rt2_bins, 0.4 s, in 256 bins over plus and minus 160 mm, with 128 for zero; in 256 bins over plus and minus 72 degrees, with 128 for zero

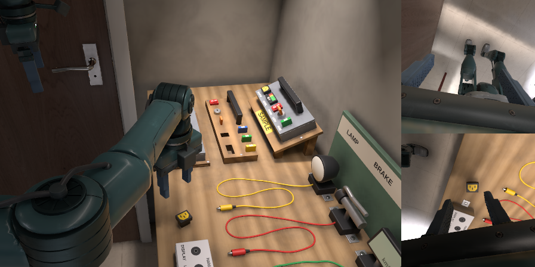R 531 -68 130, -1 -1 -100, 90 44 -1, 54. L 293 196 299, 0 0 -100, 0 -100 0, 110. Base. Camera 404 -546 650, 28 74 -61, 94 -34 2

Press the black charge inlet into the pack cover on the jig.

0 143 125 97 128 127 111 131 128 128 128 128 128 128 0 128 128 128
